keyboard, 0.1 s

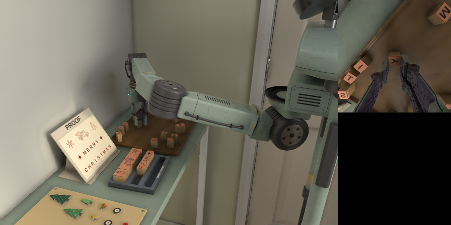R -118 593 1201, 0 100 0, 90 0 43, 21. Base. Camera 633, 0 42 91, 100 0 0

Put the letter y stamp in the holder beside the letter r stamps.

> r5 x21
